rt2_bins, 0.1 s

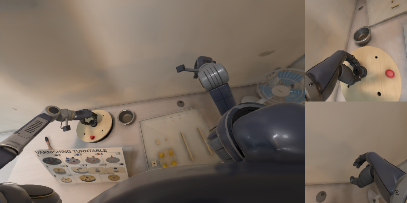R 433 -366 422, 35 -24 -91, 74 -52 42, 36, tips 15 21 124, 23 72 125, 7 72 125, -10 40 66, -22 39 59. L 483 306 107, -8 6 -100, -39 92 9, 24, tips 14 -25 125, 24 -63 126, 6 -65 126, -10 -43 56, -22 -42 51. Base. Head -17 57. Camera 100 -21 786, 52 -16 -84, -30 -95 0

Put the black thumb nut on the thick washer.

0 128 128 128 128 128 128 160 128 128 128 128 128 128 128 128 128 128 128 128 128 128 128 128 128 127 120 123 128 231 129 128 127 128 128 128 128 128 128 128 128 128 128 128 128 128 128 128 128 128
